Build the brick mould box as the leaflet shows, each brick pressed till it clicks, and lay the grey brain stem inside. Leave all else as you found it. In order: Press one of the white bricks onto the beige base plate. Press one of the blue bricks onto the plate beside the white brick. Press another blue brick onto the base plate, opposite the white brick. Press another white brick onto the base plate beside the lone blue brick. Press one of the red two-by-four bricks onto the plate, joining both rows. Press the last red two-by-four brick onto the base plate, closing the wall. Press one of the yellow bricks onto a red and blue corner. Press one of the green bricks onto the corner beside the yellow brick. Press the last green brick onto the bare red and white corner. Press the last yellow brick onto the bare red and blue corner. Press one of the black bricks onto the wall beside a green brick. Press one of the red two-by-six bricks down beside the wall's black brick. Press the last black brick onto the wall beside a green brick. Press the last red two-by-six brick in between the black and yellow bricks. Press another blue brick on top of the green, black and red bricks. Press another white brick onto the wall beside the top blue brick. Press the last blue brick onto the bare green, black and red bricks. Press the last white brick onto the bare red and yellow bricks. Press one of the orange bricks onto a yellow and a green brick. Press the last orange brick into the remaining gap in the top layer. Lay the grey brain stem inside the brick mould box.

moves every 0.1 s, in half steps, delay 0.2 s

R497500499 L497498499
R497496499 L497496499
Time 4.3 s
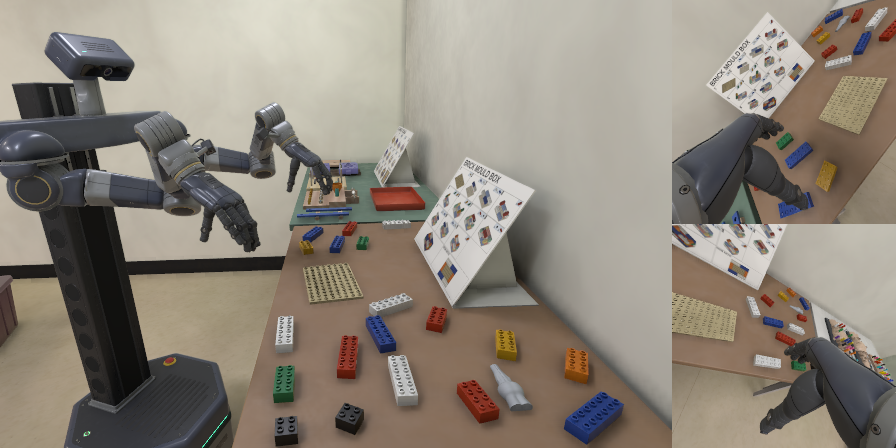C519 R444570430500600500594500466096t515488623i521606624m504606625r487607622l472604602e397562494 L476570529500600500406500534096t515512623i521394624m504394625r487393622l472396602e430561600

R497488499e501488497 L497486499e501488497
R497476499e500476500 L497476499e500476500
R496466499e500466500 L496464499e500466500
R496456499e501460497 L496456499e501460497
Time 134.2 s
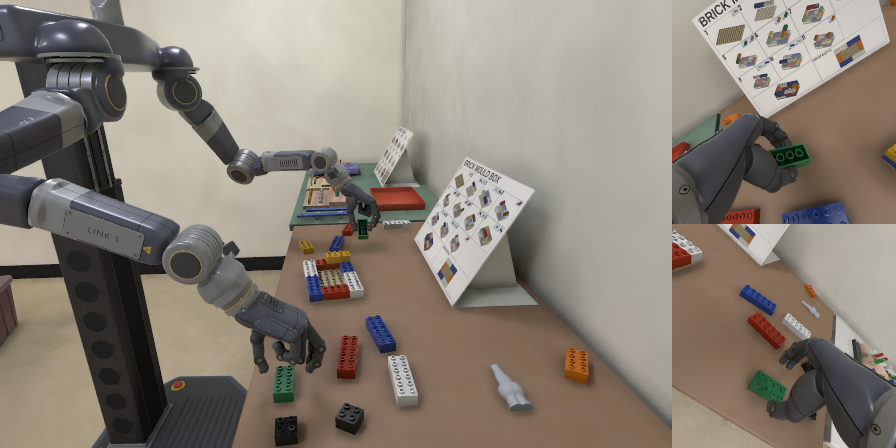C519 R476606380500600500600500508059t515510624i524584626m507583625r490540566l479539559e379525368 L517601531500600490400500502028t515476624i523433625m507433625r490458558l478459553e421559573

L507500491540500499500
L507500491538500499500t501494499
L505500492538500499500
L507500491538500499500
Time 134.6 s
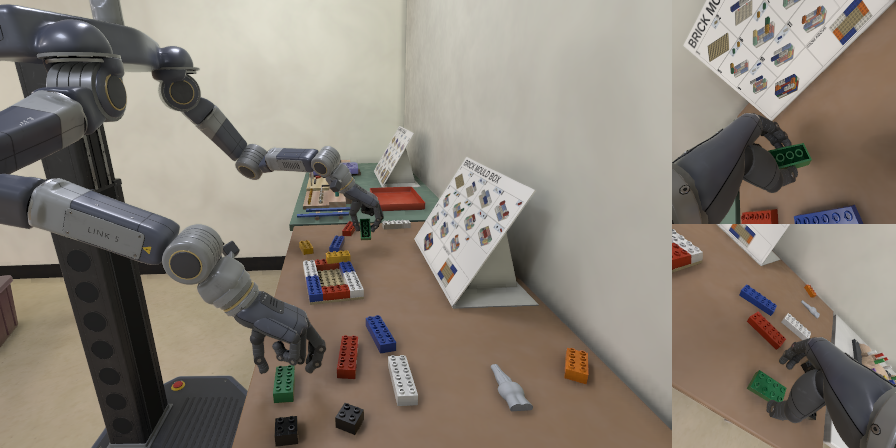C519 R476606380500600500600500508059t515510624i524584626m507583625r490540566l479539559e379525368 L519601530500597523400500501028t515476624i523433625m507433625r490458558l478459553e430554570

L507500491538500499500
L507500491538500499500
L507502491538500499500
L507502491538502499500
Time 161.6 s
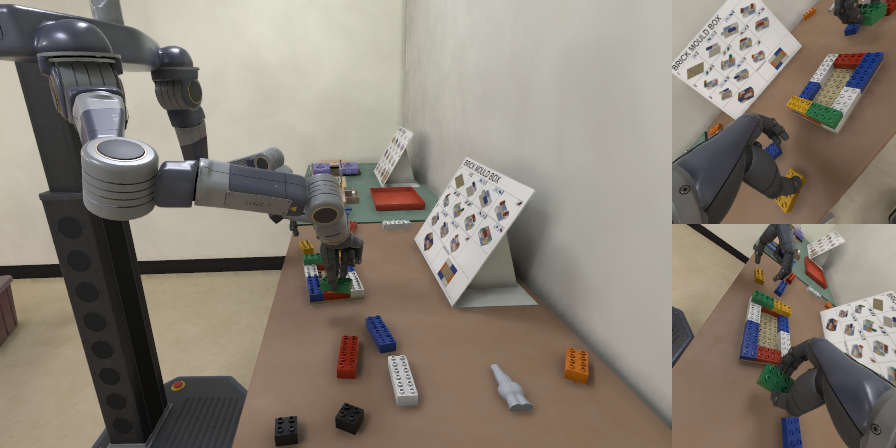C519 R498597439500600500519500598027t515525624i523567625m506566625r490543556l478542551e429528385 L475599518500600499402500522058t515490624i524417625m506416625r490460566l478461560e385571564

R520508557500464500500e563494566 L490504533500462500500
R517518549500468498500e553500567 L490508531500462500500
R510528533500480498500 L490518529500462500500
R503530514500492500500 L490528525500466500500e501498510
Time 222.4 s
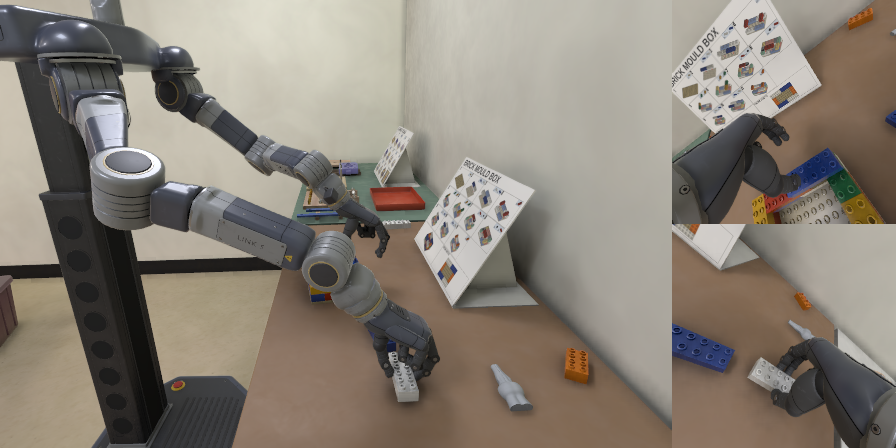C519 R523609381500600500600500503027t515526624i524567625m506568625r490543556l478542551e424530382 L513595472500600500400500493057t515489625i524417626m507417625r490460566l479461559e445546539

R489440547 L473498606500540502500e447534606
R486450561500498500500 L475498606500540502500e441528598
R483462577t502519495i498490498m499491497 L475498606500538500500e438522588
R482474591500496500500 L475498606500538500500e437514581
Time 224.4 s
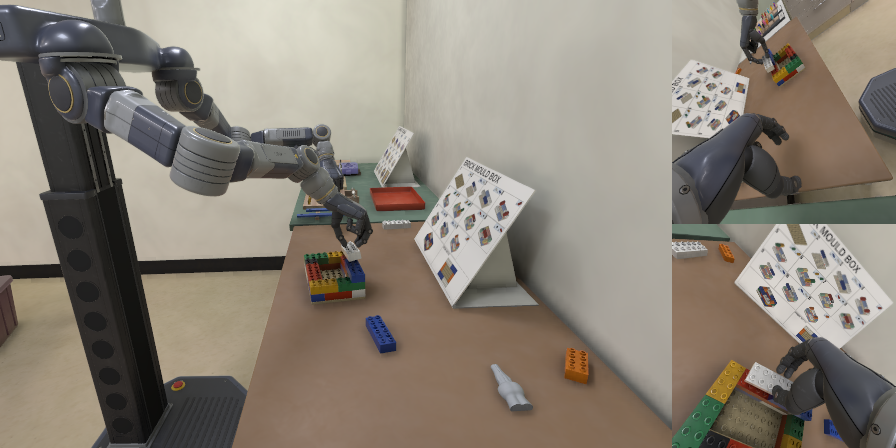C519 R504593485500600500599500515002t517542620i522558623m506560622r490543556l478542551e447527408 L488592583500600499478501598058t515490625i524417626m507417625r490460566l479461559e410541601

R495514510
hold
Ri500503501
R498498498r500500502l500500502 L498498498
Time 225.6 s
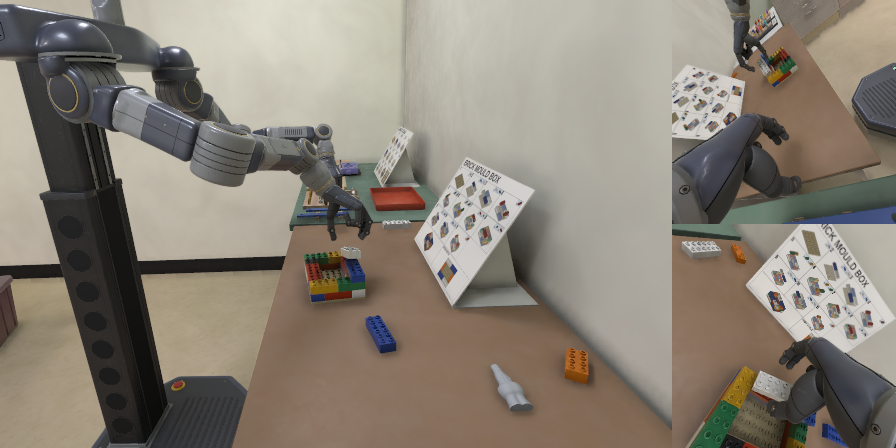C519 R505590484499598482598504517058t514510624i524583625m507583625r490540566l478540560e452524415 L488592584500600500479500598058t515490625i524417626m507417625r490460566l479461559e411540601

R503504484480496501500
R501506490490498499500
R498506494496500498500
R498502496498500500500
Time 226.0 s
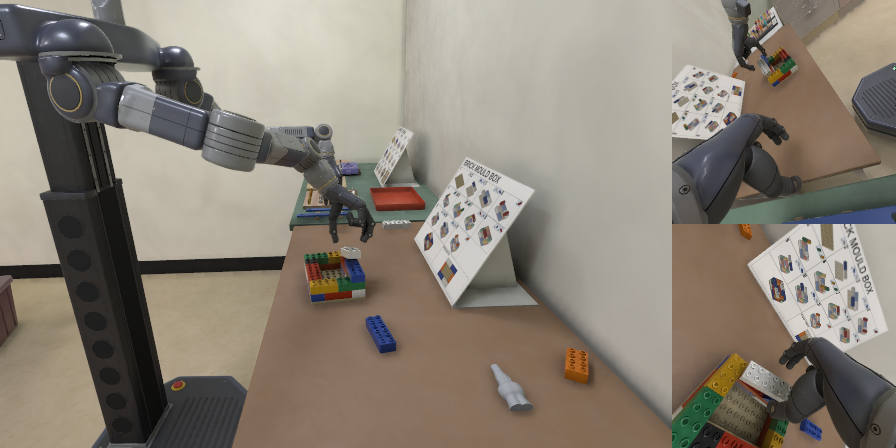C519 R506591481499595470598507519058t514510624i524583625m507583625r490540566l478540560e454521419 L488592584500600500479500598058t515490625i524417626m507417625r490460566l479461559e411540601

hold
hold
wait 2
R498500496
R498500494
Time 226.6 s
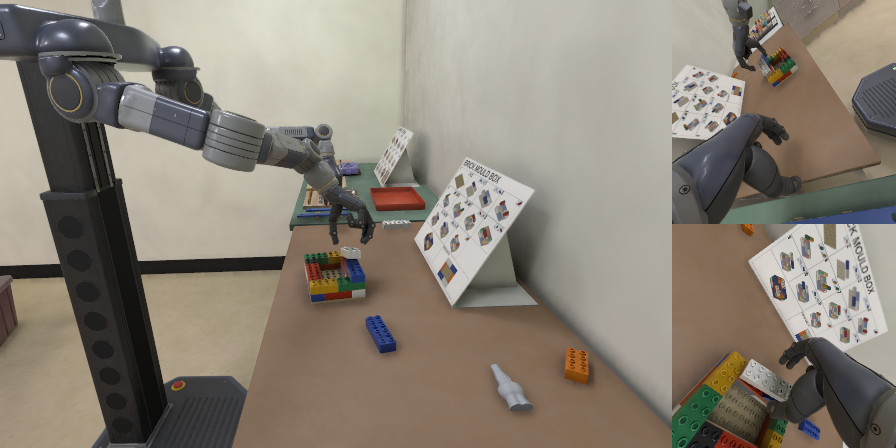C519 R506592481499595470598507519058t514510624i524583625m507583625r490540566l478540560e454521419 L488592584500600500479500598058t515490625i524417626m507417625r490460566l479461559e411540601

hold
hold
hold
R498510498t501510500i500491500m500491500
R498522498498500500500t501514500i500488500m500488500
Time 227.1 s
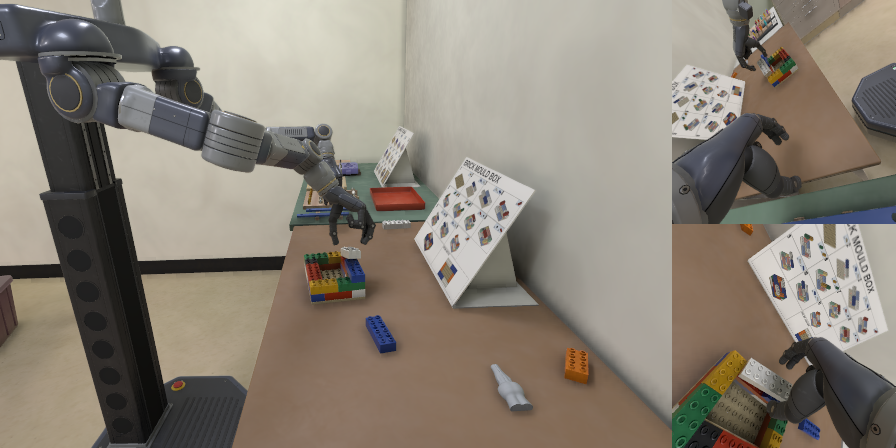C519 R506592481499595470598507519058t514510624i524583625m507583625r490540566l478540560e454521419 L488592584500600500479500598058t515490625i524417626m507417625r490460566l479461559e411540601

R498528500i500488500m500488500
R498526500t500510500i500489500m500489500
R498520498t500507500i500495500m500495500
R498514498t500502500i500496500m500496500
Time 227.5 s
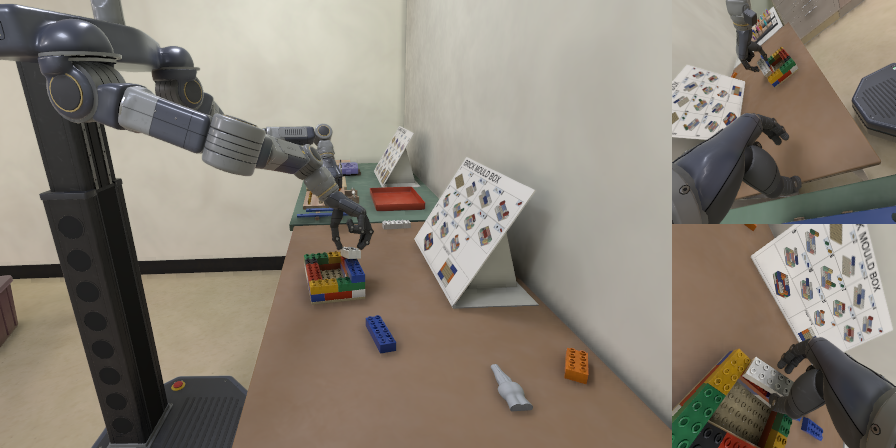C519 R506597481498595469598508519031t515523624i524570625m507570626r490540566l478540560e453524420 L488592584500600500479500598058t515490625i524417626m507417625r490460566l479461559e411540601

Rt501510498i499495499m499495498r500500499l501500499
Rt502522493i498489497m499489496r500500497l501500497
Rt503528490i498487495m499487494
Rt503525492i499488496m500488495r500500497
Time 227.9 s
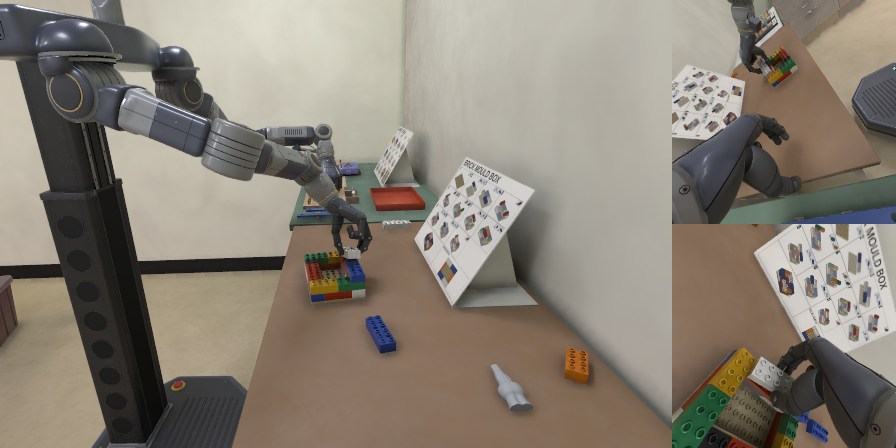C519 R506599481499595469598508519028t515524624i524567626m506567625r490540566l479540559e453525421 L488592584500600500479500598058t515490625i524417626m507417625r490460566l479461559e411540601

Ri499486496m500487495r500500497l500500498
Ri499487497l501500498
Rt502523493m499488496r500500497l501500498
Rt502522493i498489497m499489496r500500497l500501498
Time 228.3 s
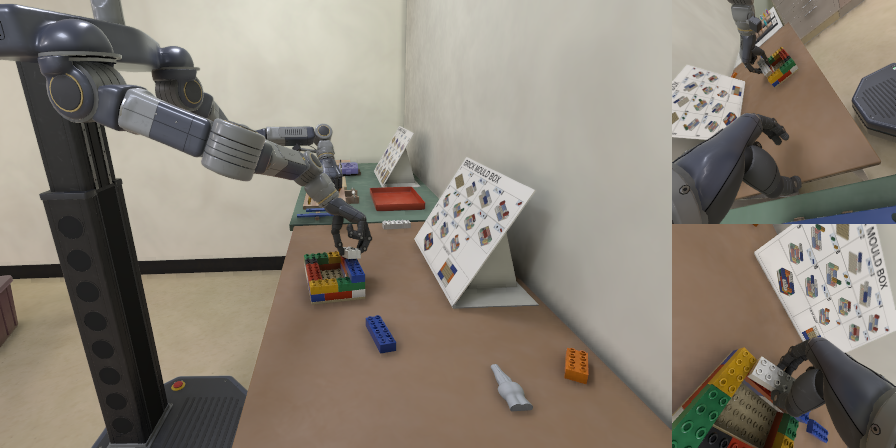C519 R506599481499595469598508519026t515525624i524566625m507566625r490540562l479540556e453525421 L488592584500600500479500598058t515490625i524417626m507417625r490460566l479461559e411540601

Rt502520494m499490497l500500498
Rt502518495i498490497r500501497l500500498
Rt502517495i499491497m499491497l500501498
Rt502517496i499491498
Rt502516496i499492498m500492497r500501499l500501499
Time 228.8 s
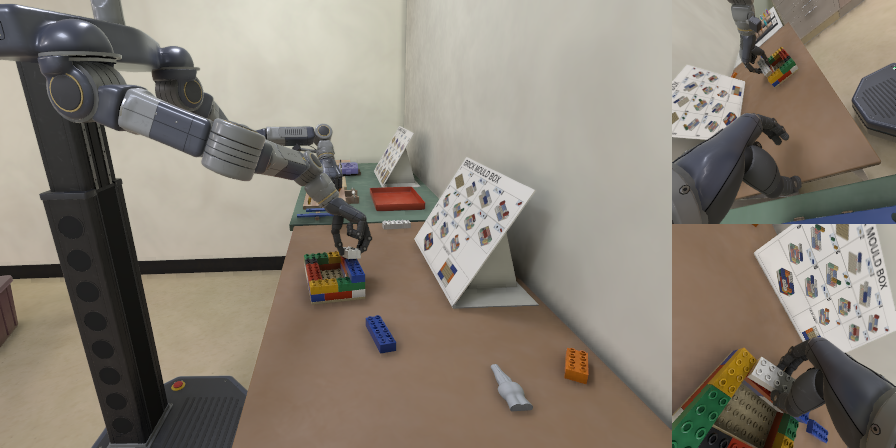C519 R506599481499595469598508519027t515525624i524566625m506566625r490540557l478541552e453525421 L488592584500600500479500598058t515490625i524417626m507417625r490460566l479461559e411540601

R498494498t502518495i499491498r500502499l500501499
R498486498
R498468502506502500500e503484490
R494458506514504499500e501482480
R493470511526504498500e490500467
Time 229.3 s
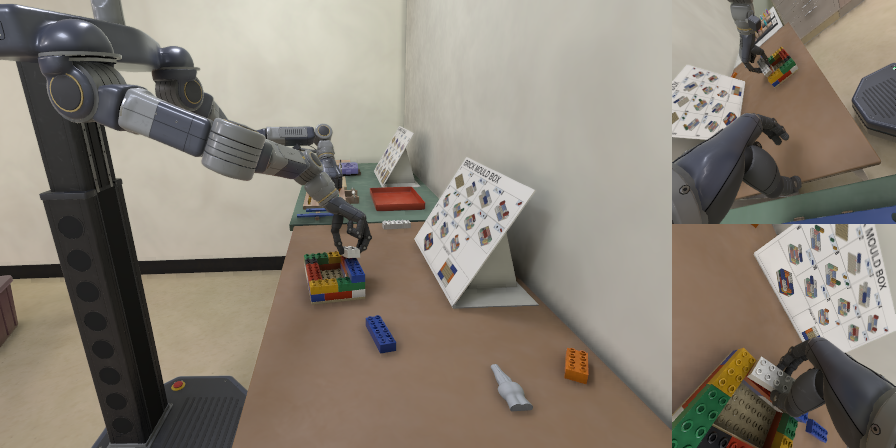C519 R505596481498595470598507519027t515525624i524566625m507566625r490542556l478542551e454523420 L488592584500600500479500598058t515490625i524417626m507417625r490460566l479461559e411540601

R489490517534504498500e481518463
R489506517534504498500
R491514515530504498500
R495516508518502499500
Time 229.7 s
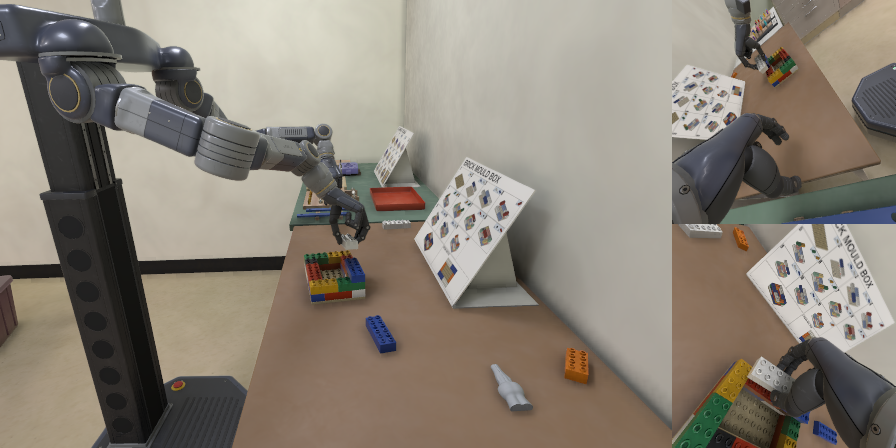C519 R504593485499599489599503517027t515525624i524566625m507566625r490542556l478542551e450526412 L488592584500600500479500598058t515490625i524417626m507417625r490460566l479461559e411540601

R496514502
R498510498
hold
hold
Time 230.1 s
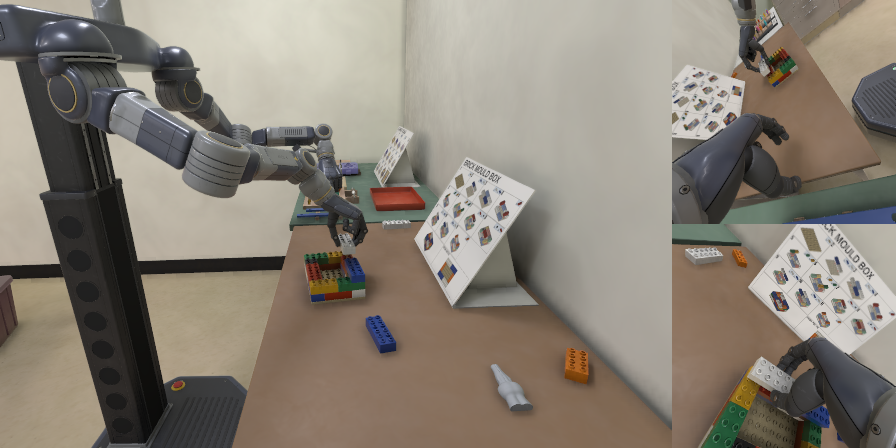C519 R503596487500600500599500516027t515525624i524566625m507566625r490542556l478542551e448530411 L488592584500600500479500598058t515490625i524417626m507417625r490460566l479461559e411540601

hold
R498508496502500500500
R500518496504498500500
R500522496
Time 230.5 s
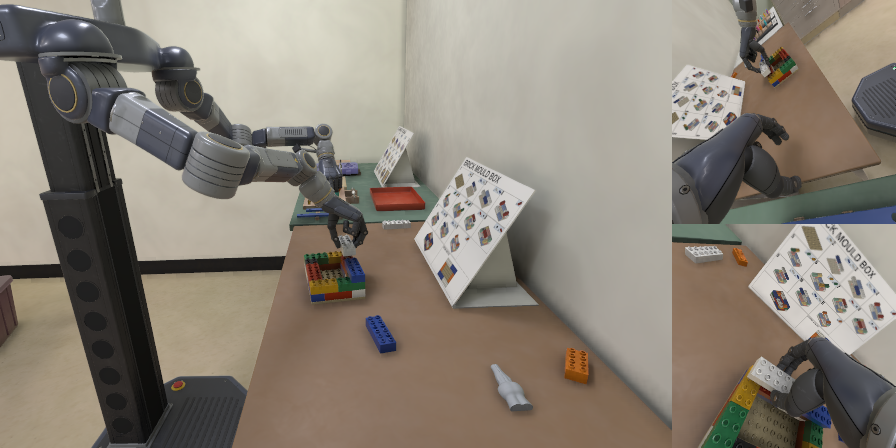C519 R503597487500600500599500516027t515525624i524566625m507566625r490542556l478542551e447530410 L488592584500600500479500598058t515490625i524417626m507417625r490460566l479461559e411540601

R500520496
R500512496
R498506496e502496500
R498506494
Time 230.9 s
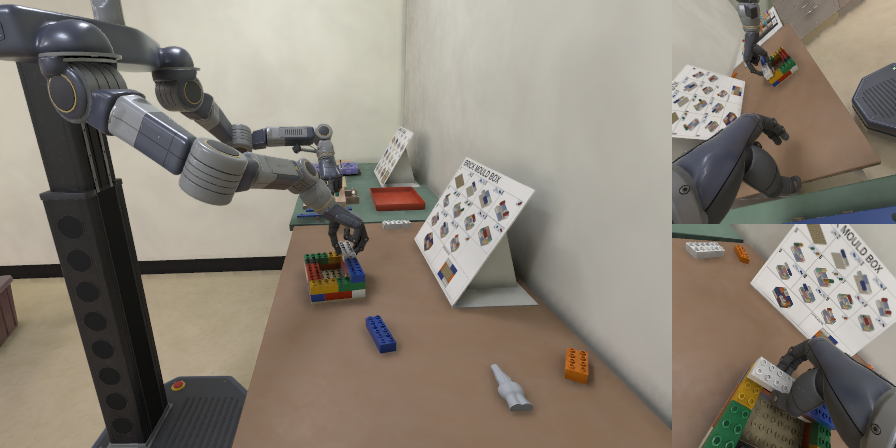C519 R504602487500600501599500517027t515525624i524566625m507566625r490542556l478542551e446532410 L488592584500600500479500598058t515490625i524417626m507417625r490460566l479461559e411540601

R500508496
hold
R498506496
Rt502520495i498490497m499491497r499501500
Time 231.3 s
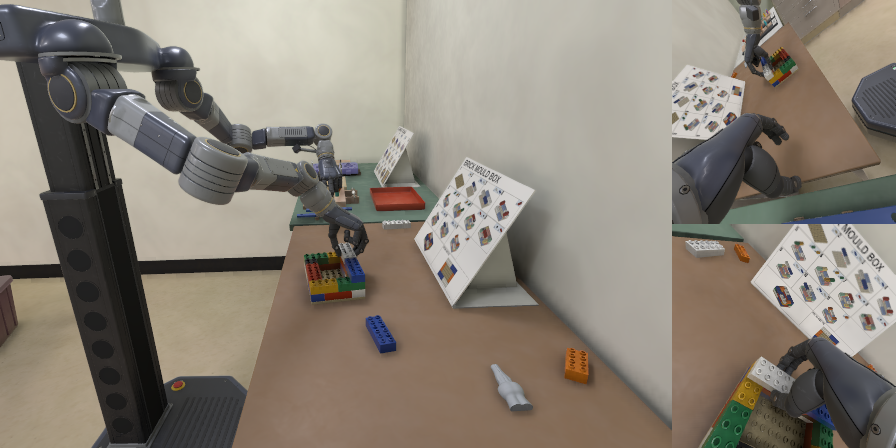C519 R504602486500600502599500517027t516525624i524566625m507566625r490542556l478542551e447532410 L488592584500600500479500598058t515490625i524417626m507417625r490460566l479461559e411540601

hold
Rt501515496i499493498m499493498
R498502496t500505499i500498499m500498499r501500500
R498500496t500499500i501501500m501501500r501499500
R498498496t500498500i500502500m501502500
R498496496t500497500i500503500m500503500
R498486498t500496500i500504500m500504500
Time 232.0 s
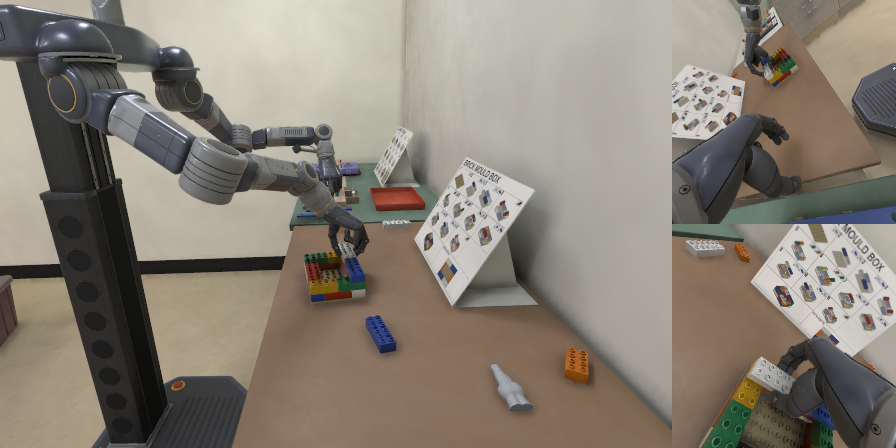C519 R504602486500600501599500517030t516523624i524568625m507568625r491542556l478542551e446532410 L488592584500600500479500598058t515490625i524417626m507417625r490460566l479461559e411540601

R498476498t500496500i500505500m500505500r500499504l500498504
R498468498t500499500m500504500l500499503
R502468500r499499507l501498506
R520478505l500500503
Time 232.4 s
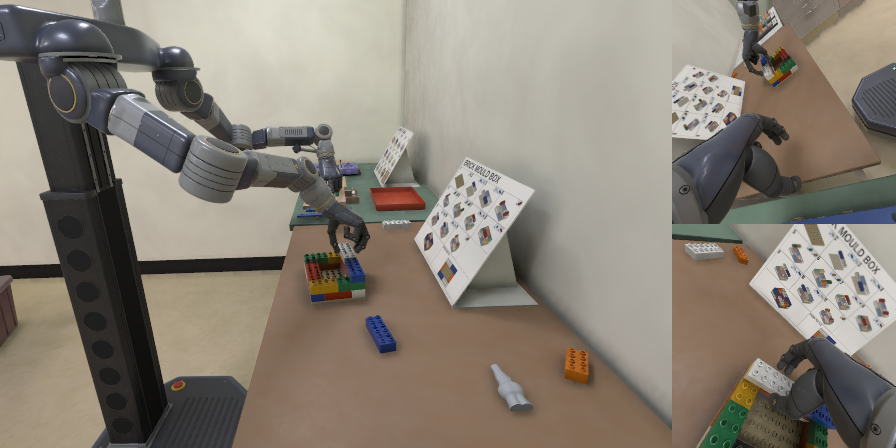C519 R504597486500600501599500517039t515519624i524573625m507573625r491541560l478541554e447530409 L488592584500600500479500598058t515490625i524417626m507417625r490460566l479461559e411540601

R537492509498502500500r499499504l500500503e520484529
R533502508r500500502l500500502
R516510503r500500502
R504518500
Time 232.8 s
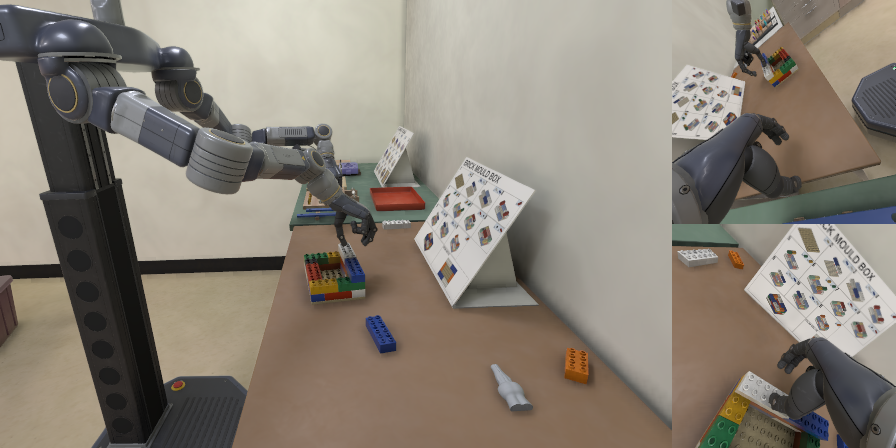C519 R510596488500600500599500516039t515520624i524574625m507574625r490540565l478540558e450528413 L488592584500600500479500598058t515490625i524417626m507417625r490460566l479461559e411540601

R498522496l500500501
R496524496
R498528496l501499501
R498538498t499499501
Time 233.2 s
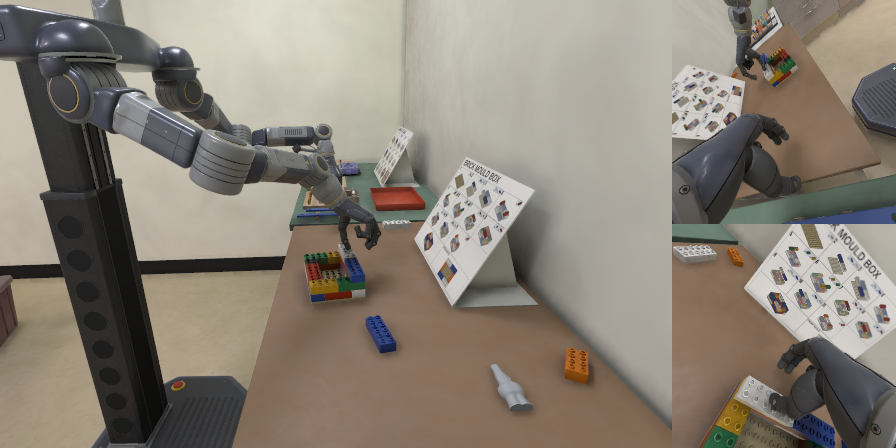C519 R511599488500600501599500516038t516521624i524574625m507574625r490540566l478540559e449529414 L487591584500600500479500598058t515490625i524417626m507417625r490460566l479461559e411540601

R498542496
R496548494
R496552494
Rt502501502
